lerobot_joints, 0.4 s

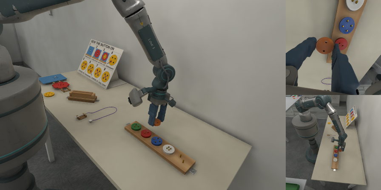R joints 45 63 84 -4 39 -115, 443 -433 71, -11 4 -99, -95 29 11, 49. Torso joints 338. Base. Camera -160 -710 552, 77 44 -46, 53 -84 9
{"j1.pos": 45.2, "j2.pos": 63.2, "j3.pos": 83.5, "j4.pos": -4.4, "j5.pos": 38.9, "j6.pos": -114.7, "grip.pos": 54, "t1.pos": 338.0, "forward.pos": 0.0, "left.pos": 0.0, "turn_left.pos": 0.0}

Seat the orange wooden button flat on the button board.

{"j1.pos": 53.8, "j2.pos": 67.7, "j3.pos": 71.9, "j4.pos": -3.3, "j5.pos": 46.3, "j6.pos": -110.9, "grip.pos": 45, "t1.pos": 338.0, "forward.pos": 0.0, "left.pos": -0.2, "turn_left.pos": 0.0}
